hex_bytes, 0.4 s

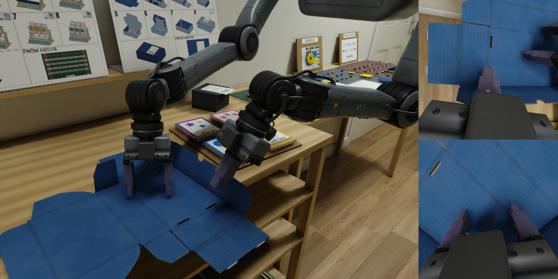R -123 405 561, 3 95 -30, -100 0 -10, 73. L 29 350 515, -45 87 -19, -57 -12 82, 0. Base. Camera 423, 1 44 90, 100 -3 0

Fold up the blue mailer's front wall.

800800800800800800364A014EFA0964E82C855FD8800800800
